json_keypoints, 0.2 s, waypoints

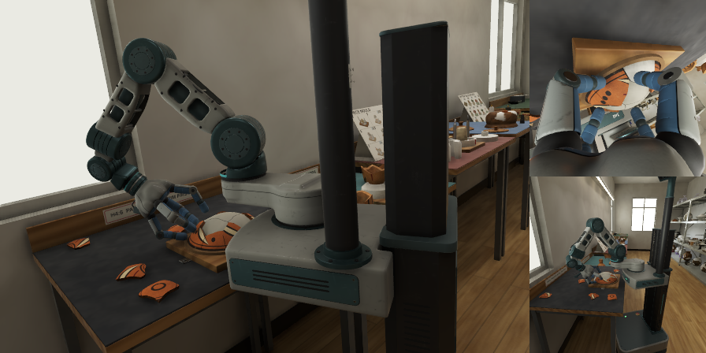R 394 -16 65, -65 -33 -69, -50 -49 71, 69, tips 0 -40 155, 49 0 157, 0 49 157, -49 0 157. Base. Camera -217 678 371, 47 -86 -22, -88 -46 -11
{"arm": {"points": [471.8, 24.4, 147.8, 416.8, 6.4, 33.6, 371.9, -37.5, 97.0], "thumb": [0.0, -39.6, 154.9], "index": [48.7, 0.0, 157.1], "middle": [0.0, 48.6, 157.4], "ring": [-48.6, 0.0, 157.3]}, "base": [0.0, 0.0, 0.000]}

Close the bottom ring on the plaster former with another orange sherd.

{"arm": {"points": [475.4, 27.4, 143.1, 429.9, 18.5, 16.0, 367.1, -44.0, 104.4], "thumb": [0.0, -76.1, 156.9], "index": [49.1, 0.0, 157.0], "middle": [0.0, 49.3, 157.1], "ring": [-48.5, 0.0, 157.4]}}
